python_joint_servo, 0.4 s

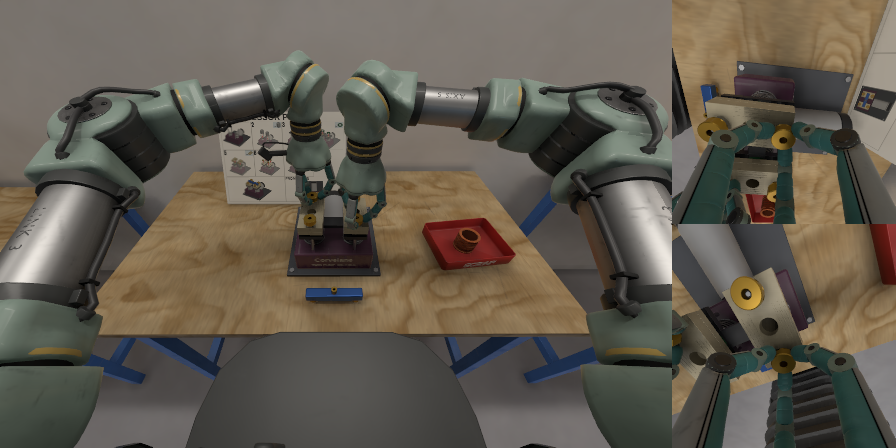R joints 105 20 -91 100 -112 111 7, 467 -47 185, 0 1 -100, -81 -59 0, 22, tips 0 -19 146, 16 9 146, -16 11 146. L joints 103 17 -91 79 -118 117 60, 547 59 185, 0 0 -100, 81 59 0, 21, tips 0 18 146, 16 -11 145, -17 -8 146. Torso joints 293. Base. Head 0 45. Camera 108 0 530, 70 0 -71, 0 -100 0
right.servo_j([1.835, 0.354, -1.590, 1.738, -1.952, 1.945, 0.117])
right.gripper.move(0.022)
right.move_thumb(0.000, -0.019, 0.146)
right.move_index(0.016, 0.009, 0.146)
right.move_middle(-0.016, 0.011, 0.146)
left.servo_j([1.790, 0.289, -1.585, 1.387, -2.060, 2.034, 1.056])
left.gripper.move(0.021)
left.move_thumb(0.000, 0.018, 0.146)
left.move_index(0.016, -0.011, 0.145)
left.move_middle(-0.017, -0.008, 0.146)
torso.move(0.293)
base.move(0.000, 0.000, 0.000)
head.move(0.001, 0.787)

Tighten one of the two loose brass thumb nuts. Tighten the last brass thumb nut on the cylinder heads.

right.servo_j([1.757, 0.351, -1.479, 1.740, -2.086, 2.084, 1.249])
right.gripper.move(0.006)
right.move_thumb(0.000, -0.005, 0.139)
right.move_index(-0.002, 0.000, 0.135)
right.move_middle(0.001, -0.002, 0.135)
left.servo_j([1.849, 0.290, -1.683, 1.393, -1.936, 1.932, -0.086])
left.gripper.move(0.007)
left.move_thumb(0.000, 0.003, 0.139)
left.move_index(-0.001, 0.001, 0.135)
left.move_middle(0.002, 0.000, 0.135)
head.move(0.003, 0.785)
